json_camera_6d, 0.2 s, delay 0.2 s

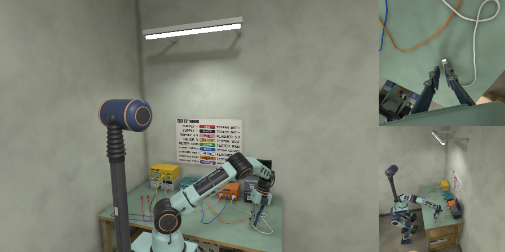R 357 536 1300, -22 97 10, 95 19 24, 16. Base. Camera 1510, -3 -99 -15
{"arm": {"position": [0.357, 0.536, 1.300], "rotation": [-0.212, -0.153, 0.965, 0.951, 0.194, 0.239], "gripper": 0.016}, "base": [0.000, 0.000, 0.000]}

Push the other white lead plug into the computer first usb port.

{"arm": {"position": [0.352, 0.543, 1.298], "rotation": [-0.215, -0.187, 0.959, 0.972, 0.055, 0.228], "gripper": 0.017}, "base": [0.000, 0.000, 0.000]}
